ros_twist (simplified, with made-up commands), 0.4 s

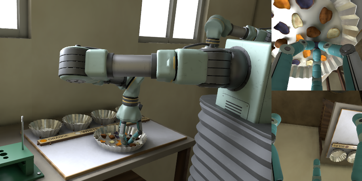R 448 -64 258, 0 0 -100, 0 100 0, 142, tips 0 -82 147, 71 41 147, -71 41 147. L 330 336 31, 0 0 -100, -27 -96 0, 9, tips 0 12 145, 11 -7 144, -10 -6 144. Base. Camera -560 646 468, 91 -33 -24, -32 -94 9

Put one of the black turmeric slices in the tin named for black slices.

right_twist: {linear: {x: 0.000, y: 0.000, z: 0.000}, angular: {x: 0.00, y: 0.00, z: 0.00}}
right_gripper: {position: 0.142}
right_thumb: {thumb_x: 0.000, thumb_y: 0.000, thumb_z: 0.000}
right_index: {index_x: 0.000, index_y: 0.000, index_z: 0.000}
right_middle: {middle_x: 0.000, middle_y: 0.000, middle_z: 0.000}
left_twist: {linear: {x: 0.134, y: 0.008, z: 0.097}, angular: {x: -0.07, y: -0.07, z: 0.19}}
left_gripper: {position: 0.000}
left_thumb: {thumb_x: 0.000, thumb_y: 0.001, thumb_z: 0.002}
left_index: {index_x: 0.001, index_y: 0.001, index_z: 0.001}
left_middle: {middle_x: 0.000, middle_y: -0.001, middle_z: 0.002}
cmd_vel: {linear: {x: 0.000, y: 0.000}, angular: {z: 0.000}}
